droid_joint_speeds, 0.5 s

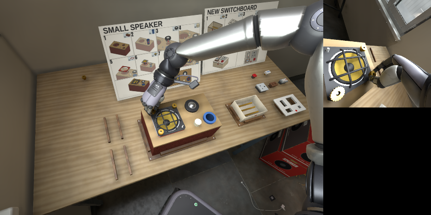R joints 133 41 15 93 -4 -47 -98, 485 -191 143, 0 0 -100, 12 99 0, 5, tips 13 26 104, 13 50 105, 6 37 54, -8 34 48. Torso joints 803. Base. Camera 338 49 630, 23 -47 -85, -82 -56 9

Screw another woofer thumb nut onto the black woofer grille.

[0.06, 0.01, -0.05, 0.08, 0.03, 0.14, 0.11, 1.00, 0.000, 0.000, 0.000, 0.000, 0.000, 0.000, 0.000, 0.000, 0.000, 0.000, 0.002, -0.002, 0.000, 0.000, 0.000, 0.000]
